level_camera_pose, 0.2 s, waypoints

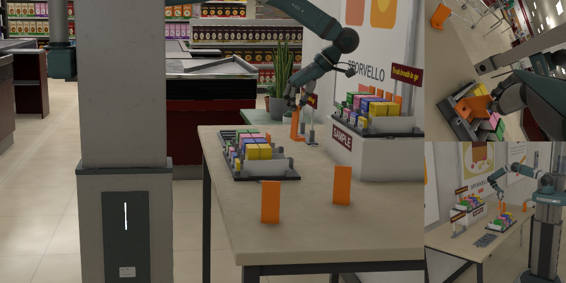R 255 283 1599, -13 95 30, -96 -4 -27, 2, tips 15 37 125, 21 54 126, 4 54 126. Base. Camera 1348, 0 24 97, 100 -1 0
R564571650487595530404496473002t500500500i500500500m500500500 B500500500

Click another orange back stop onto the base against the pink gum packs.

R564571650487595530404496472000t501507498i499497499m500498499 B508500498
